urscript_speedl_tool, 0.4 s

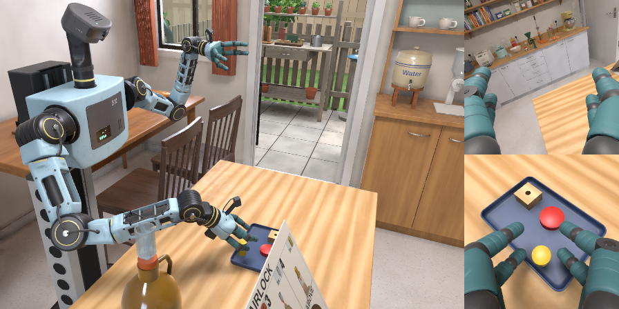R 61 673 838, 71 65 26, 34 0 -94, 40, tips 19 -28 131, 19 28 132, -19 28 131, -19 -28 131. L 19 239 1367, 80 7 -60, -59 32 -75, 112, tips 19 66 131, 19 -66 131, -19 -66 131, -19 66 131. Base. Camera 1517, 1 43 90, 100 -3 0

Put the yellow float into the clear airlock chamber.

speedl(in_tool([0.000, 0.000, 0.000, 0.00, 0.00, 0.00]), a=5) # right
rq_move(196) # right
set_thumb([0.000, 0.025, 0.000]) # right
set_index([0.000, -0.016, 0.000]) # right
set_middle([0.000, -0.026, 0.000]) # right
set_ring([0.000, 0.025, -0.001]) # right
speedl(in_tool([0.000, 0.000, 0.000, 0.00, 0.00, 0.00]), a=5) # left
rq_move(0) # left
set_thumb([0.000, 0.000, 0.000]) # left
set_index([0.000, 0.000, 0.000]) # left
set_middle([0.000, 0.000, 0.000]) # left
set_ring([0.000, 0.000, 0.000]) # left
set_base([0.000, 0.000, 0.000])
